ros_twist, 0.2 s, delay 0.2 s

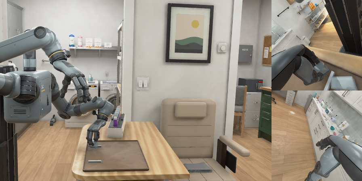R 349 -453 1260, 0 1 -100, 83 -56 0, 96, tips 17 -13 122, 29 106 123, 6 107 125, -18 107 121. L 365 113 906, -3 -3 -100, 50 86 -4, 23, tips 17 -24 123, 25 -63 124, 6 -65 124, -13 -40 66. Base. Camera 520 -1507 1424, 5 99 -13, 100 -5 3

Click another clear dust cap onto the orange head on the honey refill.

right_twist: {linear: {x: 0.000, y: 0.000, z: 0.000}, angular: {x: 0.00, y: 0.00, z: 0.00}}
right_gripper: {position: 0.096}
right_thumb: {thumb_x: 0.000, thumb_y: 0.000, thumb_z: 0.000}
right_index: {index_x: 0.000, index_y: 0.000, index_z: 0.000}
right_middle: {middle_x: 0.000, middle_y: 0.000, middle_z: 0.000}
right_ring: {ring_x: 0.000, ring_y: 0.000, ring_z: 0.000}
left_twist: {linear: {x: 0.058, y: 0.129, z: 0.135}, angular: {x: 0.00, y: -0.01, z: 0.93}}
left_gripper: {position: 0.004}
left_thumb: {thumb_x: 0.011, thumb_y: -0.074, thumb_z: -0.028}
left_index: {index_x: -0.006, index_y: 0.041, index_z: -0.018}
left_middle: {middle_x: 0.000, middle_y: 0.035, middle_z: -0.017}
left_ring: {ring_x: 0.001, ring_y: 0.003, ring_z: -0.009}
cmd_vel: {linear: {x: 0.000, y: 0.000}, angular: {z: 0.00}}
